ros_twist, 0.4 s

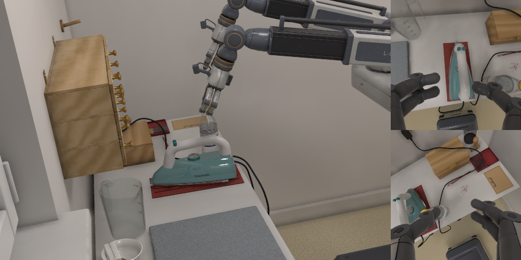R 665 -288 318, 47 -9 -88, -42 -90 -13, 49, tips 0 -34 145, 12 33 146, -12 33 146. L 745 -6 259, 45 -11 -89, -18 -98 3, 47, tips 0 33 129, 12 -31 130, -12 -32 131. Camera 988 1544 867, -12 -91 -39, -98 18 -11

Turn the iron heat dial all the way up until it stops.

right_twist: {linear: {x: 0.000, y: 0.000, z: 0.000}, angular: {x: 0.00, y: 0.00, z: 0.00}}
right_gripper: {position: 0.050}
right_thumb: {thumb_x: 0.000, thumb_y: 0.000, thumb_z: 0.000}
right_index: {index_x: 0.000, index_y: 0.000, index_z: 0.000}
right_middle: {middle_x: 0.000, middle_y: 0.000, middle_z: 0.000}
left_twist: {linear: {x: -0.010, y: 0.008, z: 0.009}, angular: {x: -0.01, y: -0.01, z: -0.01}}
left_gripper: {position: 0.047}
left_thumb: {thumb_x: 0.000, thumb_y: 0.000, thumb_z: 0.000}
left_index: {index_x: 0.000, index_y: 0.000, index_z: 0.000}
left_middle: {middle_x: 0.000, middle_y: 0.000, middle_z: 0.000}
